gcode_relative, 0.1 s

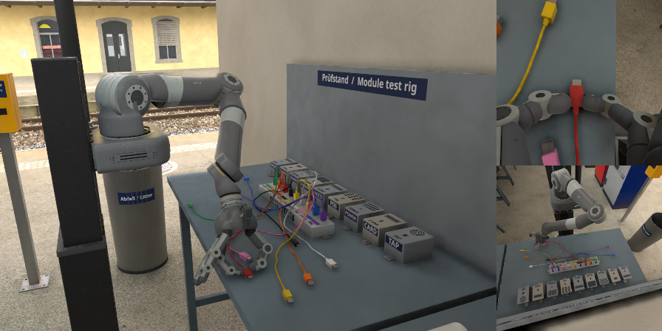R 279 -330 5, -5 -59 -80, -100 0 6, 12, tips 0 -22 155, 30 119 162, 0 13 158, -30 118 162. Base. Camera -35 -1163 554, 35 89 -28, 93 -38 -3

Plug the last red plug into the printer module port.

G91 G1 X-0.2 Y0.3 Z8.1 A0.0 B0.0 C0.0 S0.0
M100 (index) 0.0 -2.3 1.9
M100 (ring) 0.0 -3.0 2.3
